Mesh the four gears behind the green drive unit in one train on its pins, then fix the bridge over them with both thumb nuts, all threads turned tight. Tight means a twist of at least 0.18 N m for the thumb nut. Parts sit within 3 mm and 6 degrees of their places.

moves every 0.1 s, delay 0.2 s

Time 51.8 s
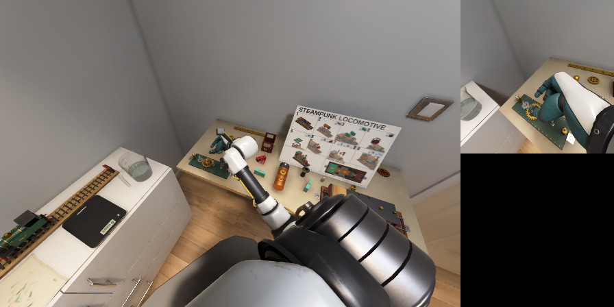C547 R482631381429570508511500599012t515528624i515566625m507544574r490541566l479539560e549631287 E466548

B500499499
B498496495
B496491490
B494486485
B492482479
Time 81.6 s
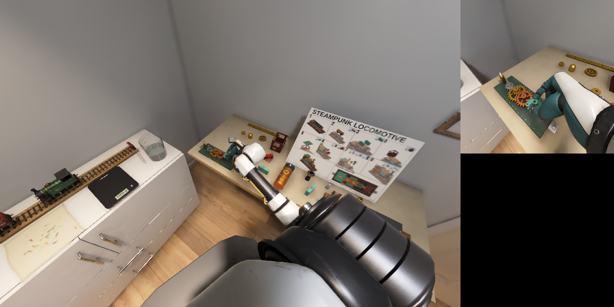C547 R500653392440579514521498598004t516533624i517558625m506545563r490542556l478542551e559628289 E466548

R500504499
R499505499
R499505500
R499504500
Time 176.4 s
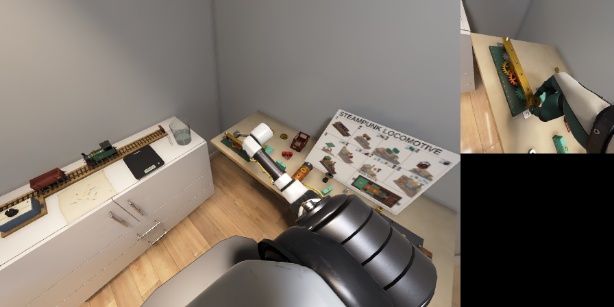C547 R534651400499600500515500599010t515529625i516563625m506545563r490542556l478542551e564620303 E466548

R500498499500511499500
R500498499500511500500
R500498499500510500500
R500498499500510500500
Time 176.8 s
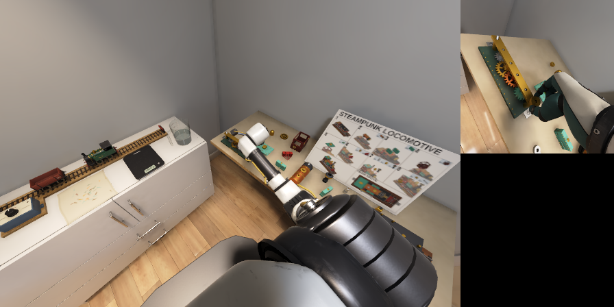C547 R534651400500600500528500596010t515530624i516563625m506545563r490542556l478542551e559621304 E466548

R500498499500510500500t506536483r500501500
R500498499500510500500
R501498499500510499500
R500498499500511499500
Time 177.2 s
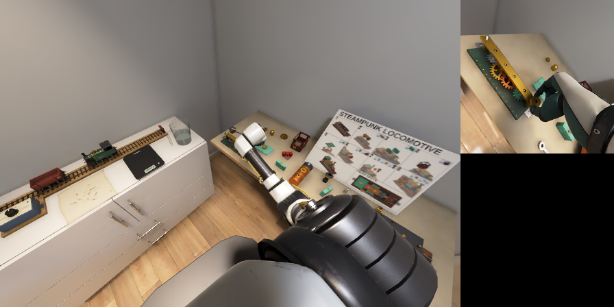C547 R534651400500600500541500591010t513529624i516563625m506545563r490543556l478542551e555622304 E466548

R500498499500510500500
R501498499500507500500
R501498498500505500500t511536483
R501498498500504500500
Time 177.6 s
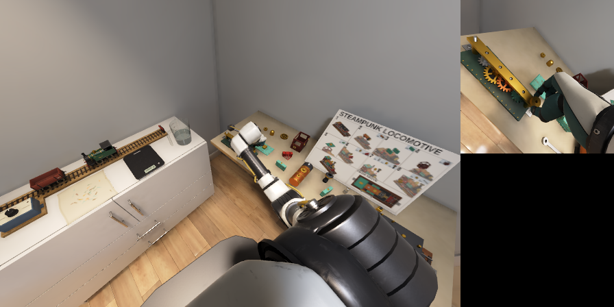C547 R534651400500600500551500586010t511529624i516562625m506545563r490543556l478542551e551623305 E466548

R501498498500504500500
R501498498500503500500
R500498498500503499500
R500498498500504499500
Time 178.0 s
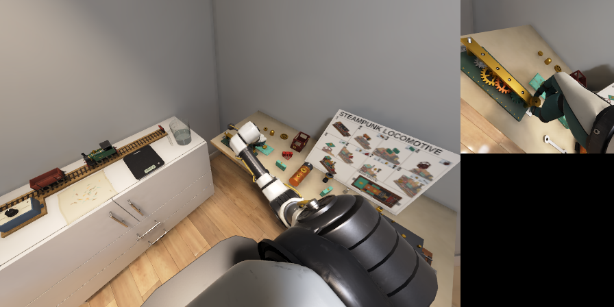C547 R534651400500600500556500583010t512529624i516562625m506545563r490543556l478541551e549623306 E466548

R500498498500504500500t512537484i506467484
R501498498500504500500
R501498498500504500500
R500498498500504500500
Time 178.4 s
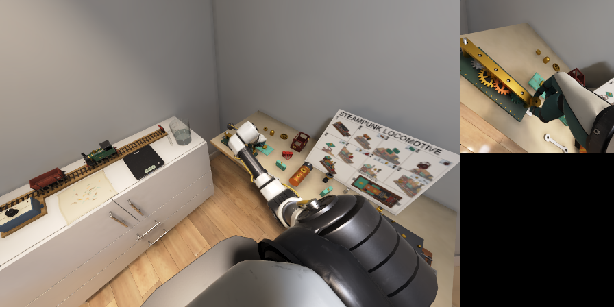C547 R534651400500600501559499580010t513529624i516562625m506545563r490543556l478542551e548623306 E466548

R500498498500504500500
R500498498500504500500
R500498498500499500500
R500498498500498500500t512537483i507468484
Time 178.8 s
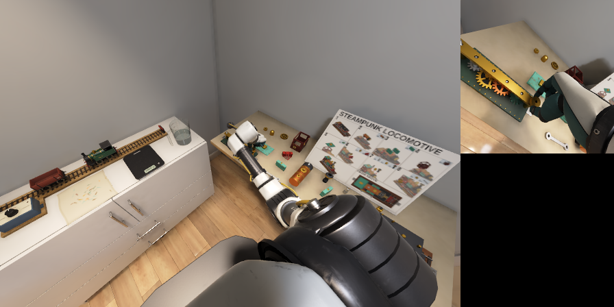C547 R534651400500600501563499578010t513529624i516562625m507545563r490543556l478541551e546623306 E466548

hold
hold
hold
Rt509529489i505475489
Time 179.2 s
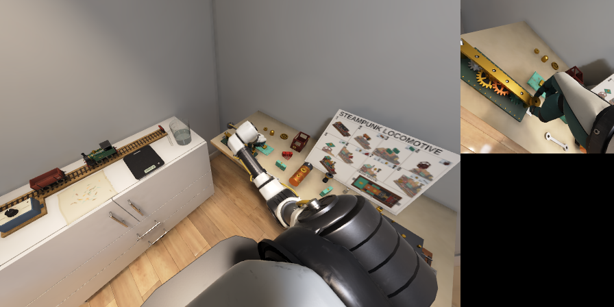C547 R534651400500600501561499579010t514529624i515562625m507545563r490543556l478541551e547623306 E466548

Rt503510498i501491498
Rt500499500i500501500
Rt500497500i500503500
Rt501495500i500505500
R499498499t501492500i500509500m500498503r500499502l500499504
Rt501494500m500499506r500498506l500499503
Rt501498500i500504500r500499504l501498506
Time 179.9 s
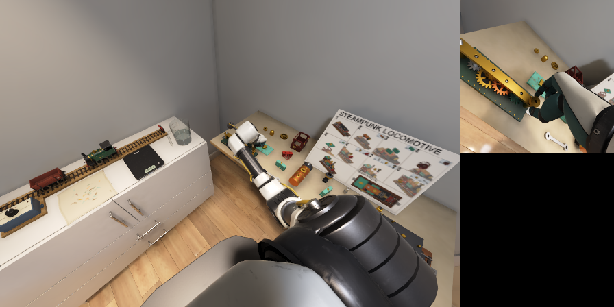C547 R534651400500600501562500579017t514525624i515567626m507545563r490543556l478541551e547623306 E466548

Rm500500506r500499503l500500503
Rt500501500i500499500m500500506r500500502l500500503
Rl500500502
Rr500500502
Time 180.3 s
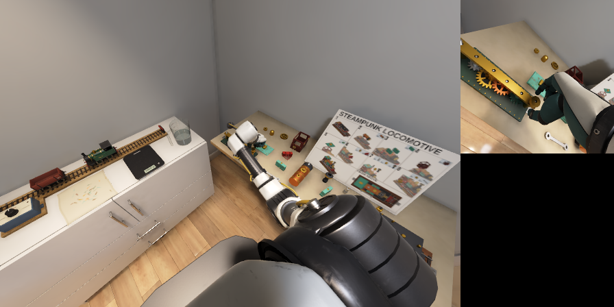C547 R534651400500600500562500579023t515521624i515573626m507544570r490541561l478540556e546623306 E466548

Rr500500502
R500497499r500500502l501500501
Rr500500502
Rl500500501
Rr500499501l500499501
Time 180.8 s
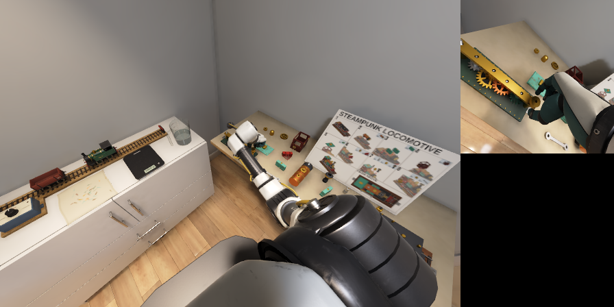C547 R534651400500600501562500579022t515521624i515572626m507544574r490541564l479540558e547623307 E466548

hold
Rm500500501
hold
R499498499500496500500
R499498499500489500500
R500499499500483500500
R500499498500480500500
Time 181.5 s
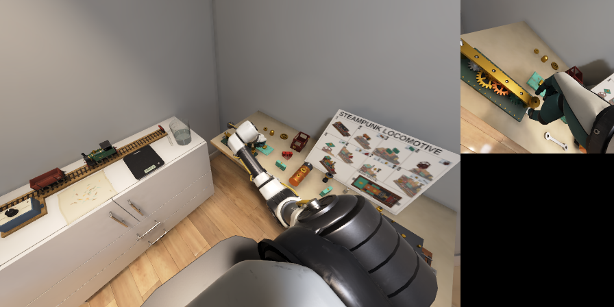C547 R534651400500600500559500581022t515521624i515572626m507544574r490540566l479539560e548623306 E466548

R500498498500480500500
R499498498500480500500
R499498499500480500500
R499498499500480500500
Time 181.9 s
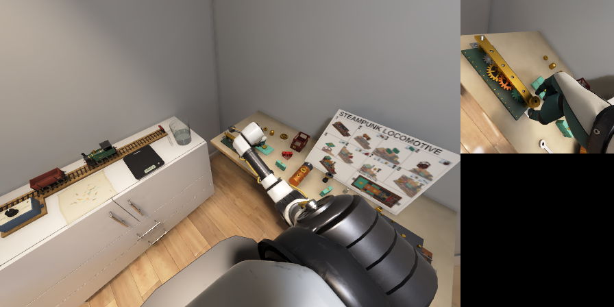C547 R534651400500600500536500593022t515521624i515572626m507544574r490540566l479539560e557622304 E466548

R500498499500480500500
R500499499500481501500
R500498499500481501500
R499498499500481500500
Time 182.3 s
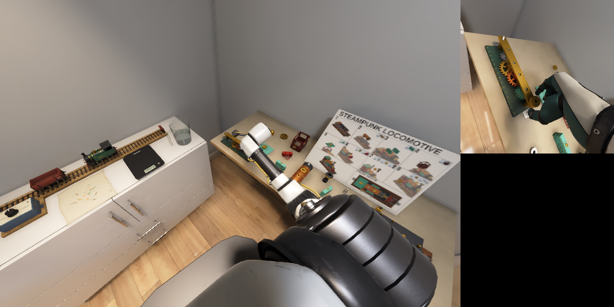C547 R534651400500600500510500600022t515521624i515572626m507544574r490540566l479539560e566619303 E466548

R499498499501480500500
R499499499500480500500
R500498499500480500500
R500498499500480500500
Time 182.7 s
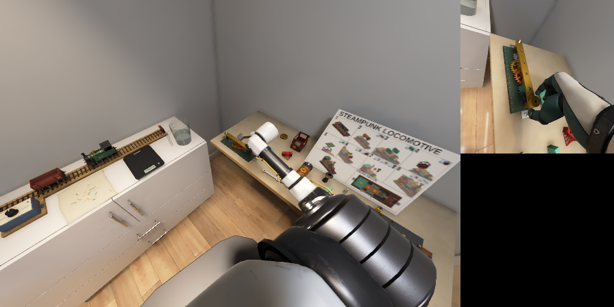C547 R534651400500600500483500599022t515521624i515572626m507544574r490540566l479539560e574614304 E466548

R500499499500484500500
hold
hold
hold
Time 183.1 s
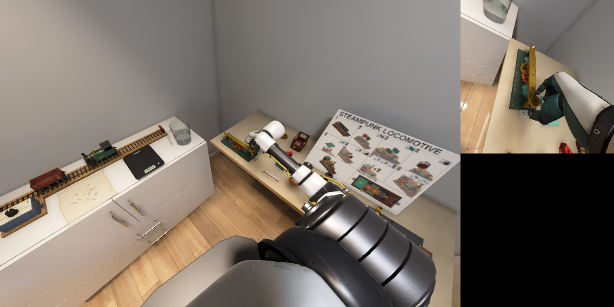C547 R534651400500600500460500592022t515521624i515572626m507544574r490540566l479539560e579610305 E466548

R499498499
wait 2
Rt500505500i500494500
R499499499500501500500
Rt500505500i500494500
R499498500500501500500t500505500i500494500
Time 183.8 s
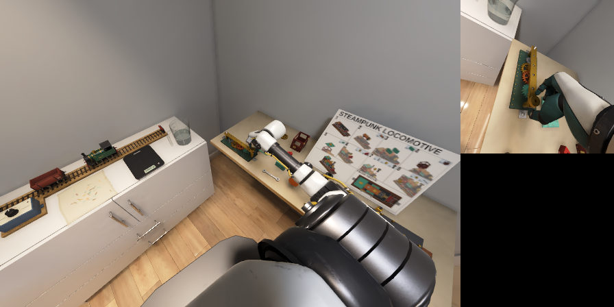C547 R534651400500600500460500592019t515523624i515570626m507544574r490540566l479539560e579610305 E466548

R500498500500501500500t500504500i500494500
Rt500505500i500498500
R500498499500501500500t501513496i502486495m500500499r500500499l500501499
R500498499500502500500t502526491i504473489m500500497r500500497l501500497
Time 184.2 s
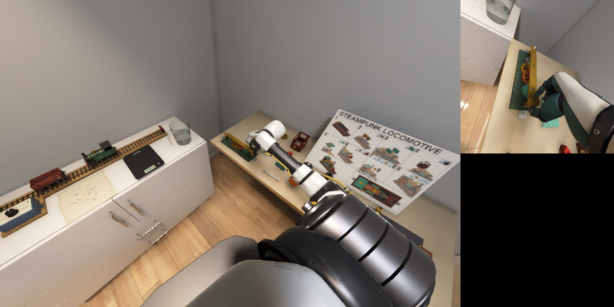C547 R534651400500600500462500592012t515527625i515565626m507544574r490540566l479539560e578610305 E466548

Rt504535484i507464482
R499498499500502500500m500500497r500500497l501500497
R499498499500505500500t505535484i507464482m500500497r500500497l501500497
R499498499501508500500m500500497
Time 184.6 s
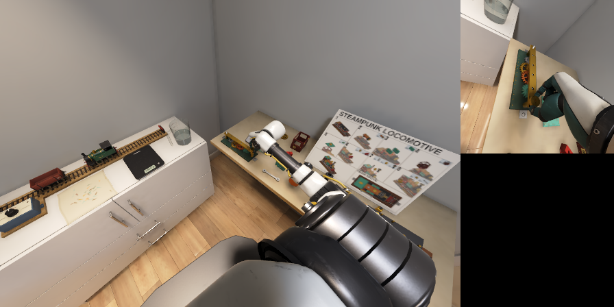C547 R534651400500600500463500593009t514530624i515563625m507544572r490540563l479539557e578611305 E466548

R500498500501510500500m500500497r500500497l500500498
R500498499500510500500
R500498499500511500500t507535484m500500497r500501497l500501498
R500498499500510499500
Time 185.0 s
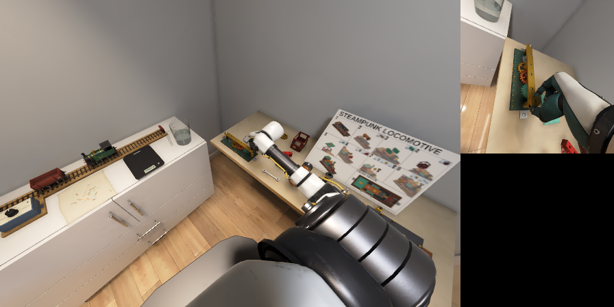C547 R534651400499600501473499596009t513530624i516563626m507544568r491540560l479539554e576613304 E466548

R500498499500508499500t509535484m500500497l500501498
R500498500500506499500
R500498499500504500500t511535484m500500497r499501499l500501499
R498498499500503500500
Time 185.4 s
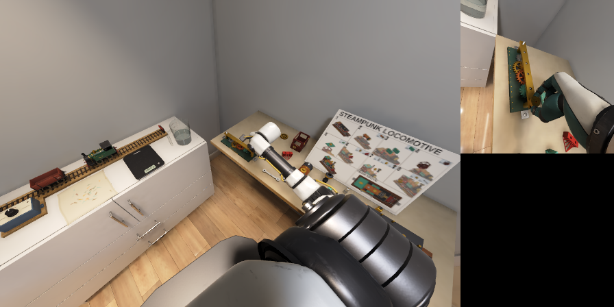C547 R534651400500600500485500599009t511530624i517563626m507544565r491541557l479540552e573615304 E466548

R498498499500503500500
R498498499500504500500i506465483m500501500r500502499l500501499
R498498499500506500500
R498498499500508500500
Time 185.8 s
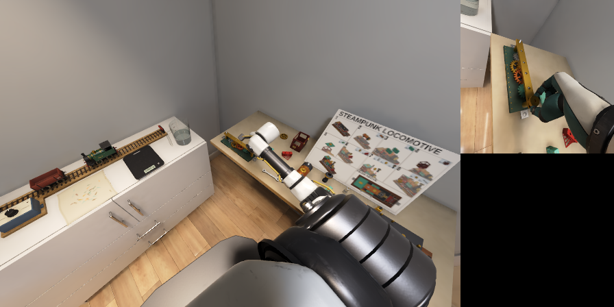C547 R534651400500600500489500599009t512530624i516562625m507544563r490541557l479541551e571616303 E466548

R498498499500508500500
R498498499500506500500t512535484i507466483
R498498499500504500500
R498498499500504500500
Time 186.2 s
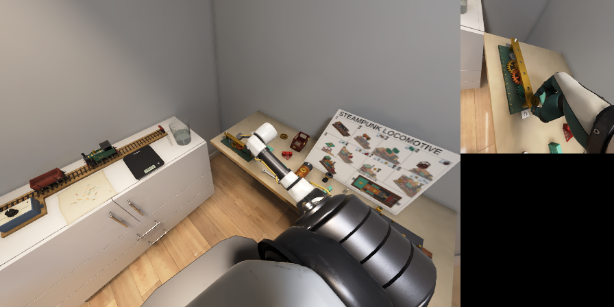C547 R534651400500600501498499600009t511530624i516562626m507545563r490543556l478542550e568618303 E466548

R498498499500504500500
R498498499500504500500t514536484
R498498499500504501500
R498498499500504501500
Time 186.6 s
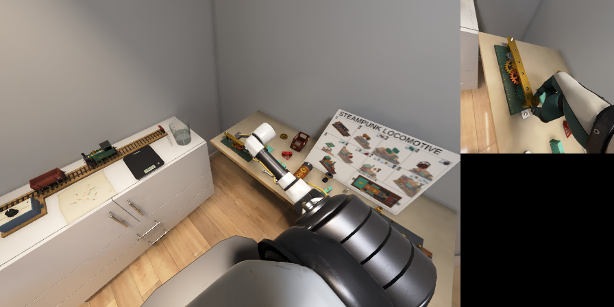C547 R534651400500600501503499600009t511530624i515562625m507545563r490543556l478542550e567618303 E466548

R498498499500504500500
R499498499500500500500
Rt515536483i507467483
hold
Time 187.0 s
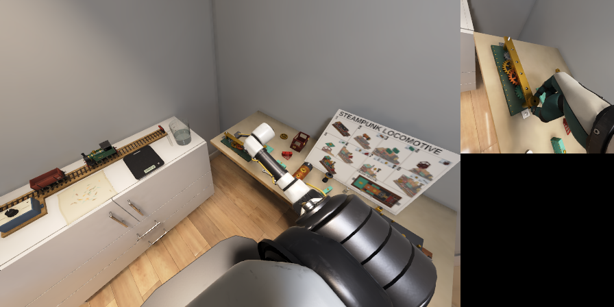C547 R534651400500600501508499600009t511530624i515562625m507545563r490543556l478542550e566619303 E466548

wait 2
Rt513529488i505473488
Rt505512497i501489497
Rt500499500i500501500
Rt500497500i500503500
Rt501496500i500504500
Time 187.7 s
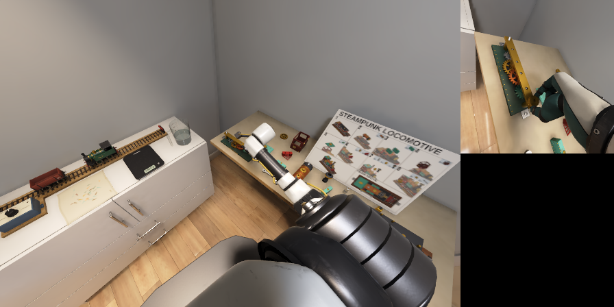C547 R534651400500600501506499600010t511529624i515563626m507545563r490543556l478542550e567618303 E466548

Rt503494500i500507500m500500503r500499502l500499501
Rt503495500m500498507r500498506l501498505
Rt503498500i500503500m500498507r500499505l500498504
Rm499499507r500499503l501499506
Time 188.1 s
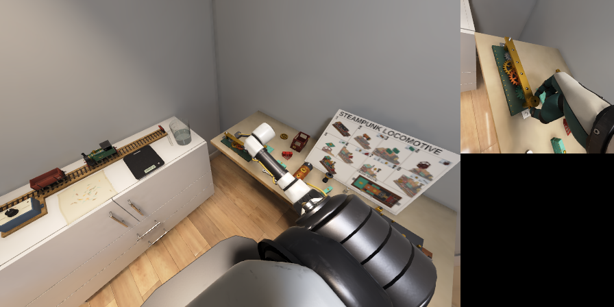C547 R534651400500600501506499600019t513523624i515569626m507545565r490542557l478541551e567618303 E466548

R500489499t501501500m499500505r500498504l500499504
R501479500500500501500m500500502l501500504
R509474506501501505500t500501500m500500502r500499503l500500502
R520477511501501511500r500500502
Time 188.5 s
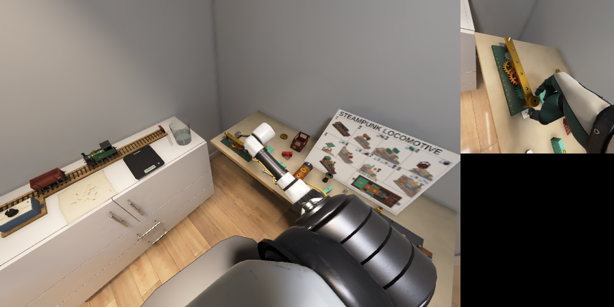C547 R534649400500600501506499600020t515523624i515571626m506543573r490540563l479539558e569617304 E466548

R528483516502502516500r500501501l500500501
R532488517501503518500r500501501
R532493517501503518500
R531494518502503518500
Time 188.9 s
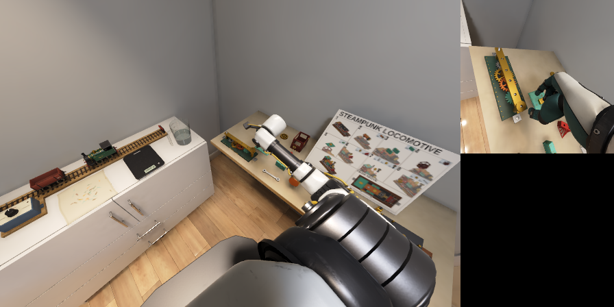C547 R542642405485599503508499600019t515523624i515571626m506543574r490540565l479539559e587602307 E466548

R530495518502503519500
R531495518502503519500
R530495517502503518500
R529496517502503516500
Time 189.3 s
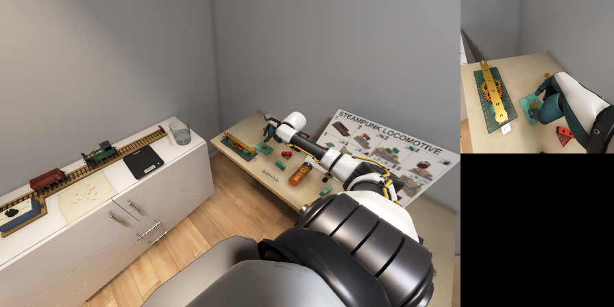C547 R553640412461592505512500599019t515523624i515571626m506543574r490540566l479539560e597585309 E466548

R524496514502503514500
R518496510501502511500
R510496505501502507500
hold
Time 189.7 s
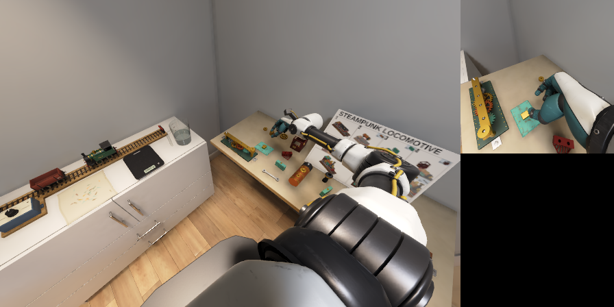C547 R563639419443581509516500599019t515523624i515571626m506543574r490540566l479539560e598581311 E466548

R499498499
hold
hold
B502500500
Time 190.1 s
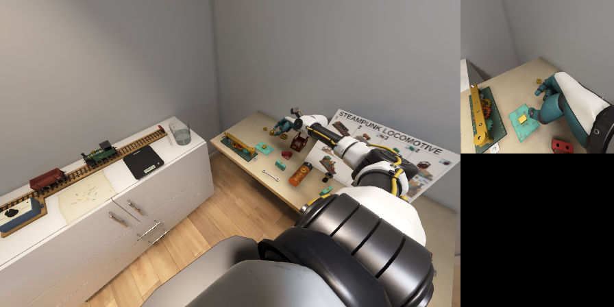C547 R565638420439579511517500598019t515523624i515571626m506543574r490540566l479539560e597581311 E466548

B509498500
B519496500
B529495500
B537494500
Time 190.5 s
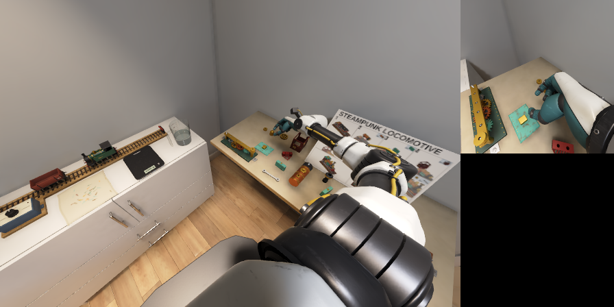C547 R565638421439579511517500598019t515523624i515571626m506543574r490540566l479539560e596582314 E466548

B544492500
B546492500
B545492500
B541493500
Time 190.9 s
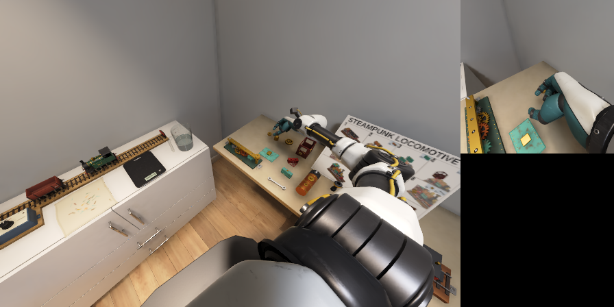C547 R565638420439579511517500598019t515523624i515571626m506543574r490540566l479539560e596582314 E466548

B535494500
B527495500
B517496500
B507499500
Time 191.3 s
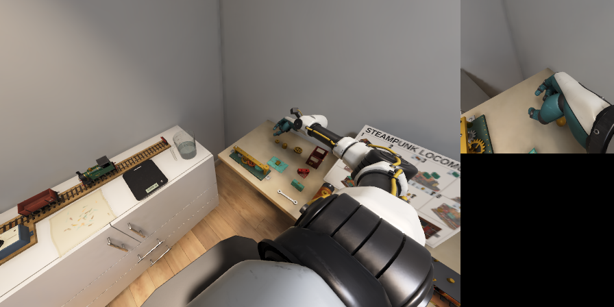C548 R565639419439579510517500599019t515523624i515571626m506543574r490540566l479539560e598581311 E466548

hold
hold
hold
hold
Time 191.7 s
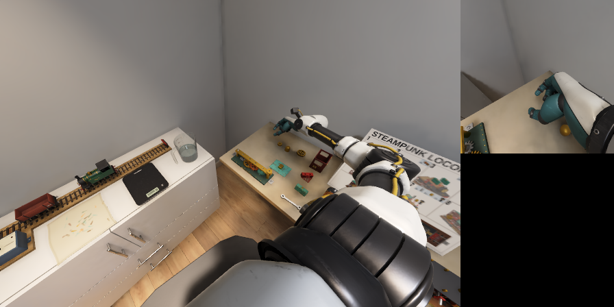C548 R565638419439579511517500599019t515523624i515571626m506543574r490540566l479539560e598581311 E466548

hold
hold
hold
hold
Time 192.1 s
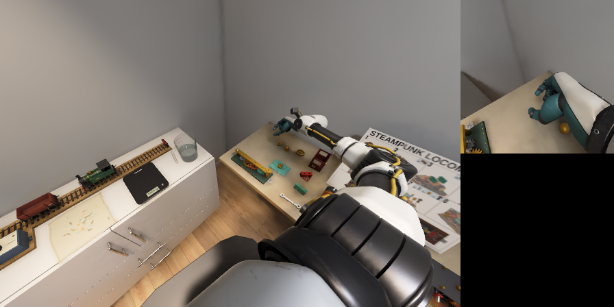C547 R565638420439579511517500598019t515523624i515571626m506543574r490540566l479539560e597582311 E466548

Rt500498501i500501500
R501499498499500496500t500496500i500503499
R503501500498501492500
R505503501497502488500
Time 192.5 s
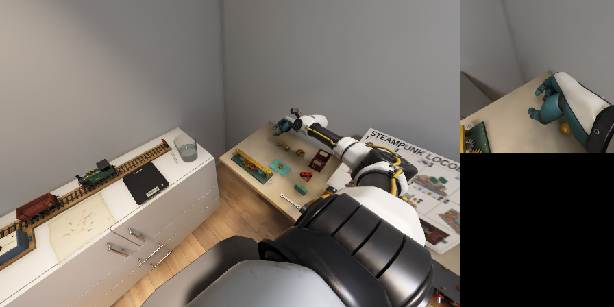C547 R565638420439579511517500598020t515522625i515571626m506543574r490540566l479539560e597582311 E466548

R507504501497503485500
R508504501497503483500
R509505501496503481500
R510505502496503481500
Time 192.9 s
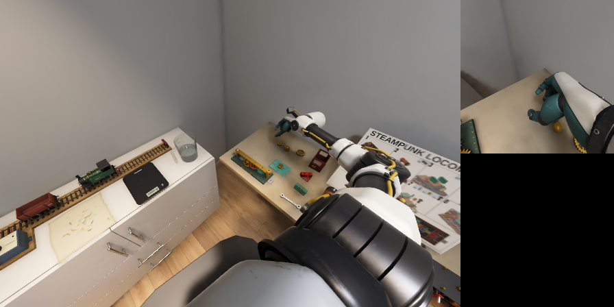C547 R568640420451587509519501598024t515520624i515574625m506543574r490540566l479539560e595585312 E466548

R510506502496503481500
R509506502496503481500
R509508502496503481500
R508511501497503483500
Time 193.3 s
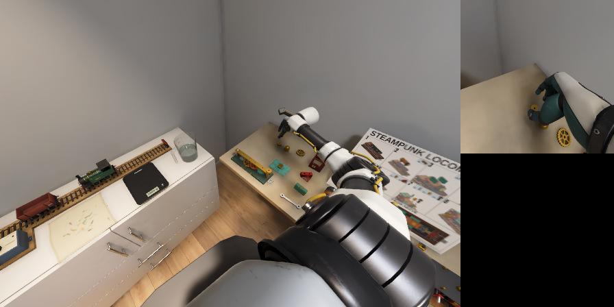C547 R574643422477597505524501597024t515519624i515574625m506543574r490540566l479539560e586594314 E466548

R507514501497502486500
R503516500498501491500
R501515499
R500509498
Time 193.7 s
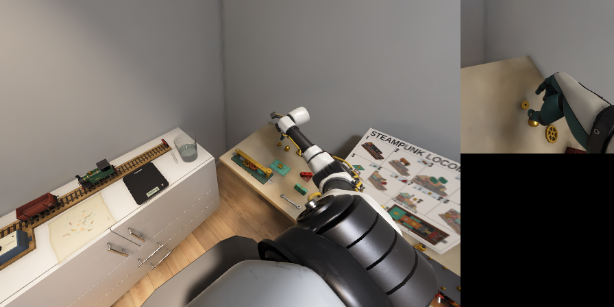C547 R578649422498600500528501596024t515519624i515574625m506543574r490540566l479539560e577601317 E466548

R500502499
hold
hold
hold
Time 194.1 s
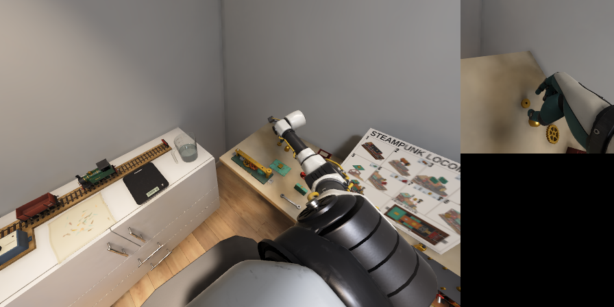C547 R578653422500600500528500596024t515519624i515574625m506543574r490540566l479539560e575602317 E466548

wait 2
R499506499
R499515501
R499521501
R499521500
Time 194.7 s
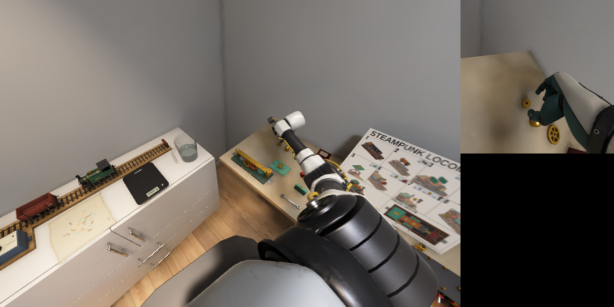C547 R578656423500600500528500596024t515519624i515574625m506543574r490540566l479539560e573603318 E466548

R499519499
R499515499
R499508499
hold
